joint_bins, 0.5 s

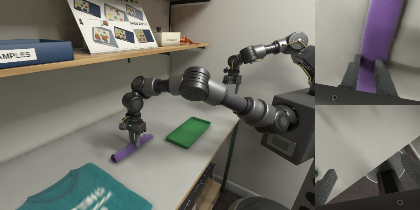R joints 146 -15 -122 83 -43 58 -161, 448 86 156, 0 0 -100, 0 -100 0, 110. L joints -26 123 -12 64 -65 44 15, 363 763 34, 0 0 -100, 90 44 0, 25. Torso joints 555. Camera -307 971 527, 83 -40 -39, -43 -90 1

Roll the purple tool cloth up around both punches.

128 128 128 128 128 128 128 255 65 144 132 69 154 181 131 51 128
